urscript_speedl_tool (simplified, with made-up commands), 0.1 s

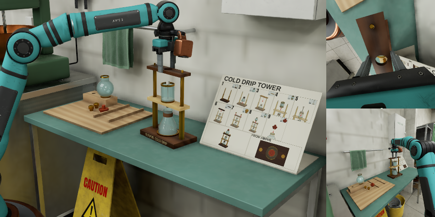R 13 387 1702, 0 100 0, 76 0 64, 53. Camera 1466, 0 31 95, 100 0 0

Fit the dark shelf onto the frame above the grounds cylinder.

speedl(in_tool([0.000, 0.000, 0.000, 0.00, 0.00, 0.00]), a=5)
rq_move(97)
